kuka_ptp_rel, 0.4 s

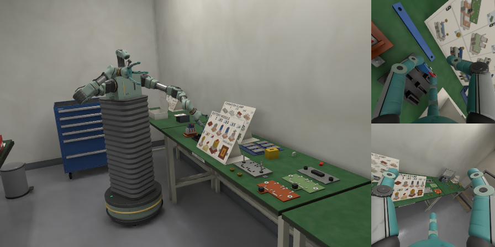R joints 73 66 -34 140 -154 78 -59, 505 -244 1386, 94 32 -7, 33 -94 3, 142, tips 0 -82 147, 71 41 147, -71 41 147. L joints 72 16 -88 56 72 -106 -40, 683 256 915, 32 55 -77, 40 66 63, 53, tips 0 40 146, 28 -15 151, -28 -16 151. Torso joints 456. Base. Camera 1946 -1661 1504, -59 77 -24, 80 59 -6

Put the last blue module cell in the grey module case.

R: PTP_REL {A1 -0.12, A2 0.06, A3 0.05, A4 -0.08, A5 0.07, A6 -0.18, A7 0.00}
L: PTP_REL {A1 2.41, A2 -3.27, A3 2.22, A4 -1.38, A5 7.38, A6 -11.88, A7 12.45}
L: GRIP(48.6)
L: SET_middle({middle_x 1.0, middle_y 0.2, middle_z 0.5})
